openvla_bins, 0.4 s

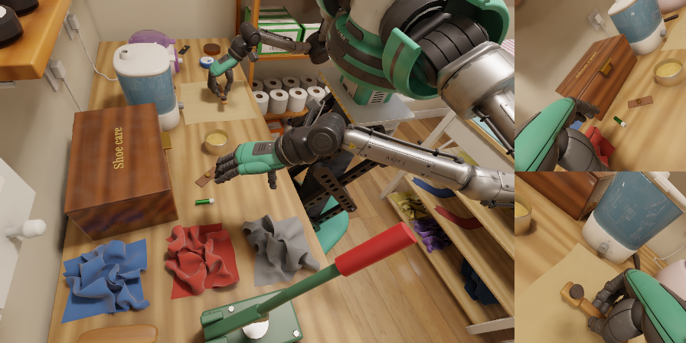R -133 -292 954, -8 64 76, -94 20 -27, 11, tips 16 32 125, 21 58 126, 4 57 125, -13 55 122, -28 55 110. L -21 14 577, -18 60 78, 96 28 1, 96, tips 15 12 123, 21 -106 124, 4 -106 125, -13 -107 122, -28 -104 102. Base. Camera 614, 10 -62 -78

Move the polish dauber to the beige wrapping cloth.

127 138 140 128 128 128 0 128 128 128 128 128 128 128 128 128 128 128 128 128 128 128 128 128 128 128 128 128 255 128 128 128 128 128 128 128 128 128 128 128 128 128 128 128 128 128 128
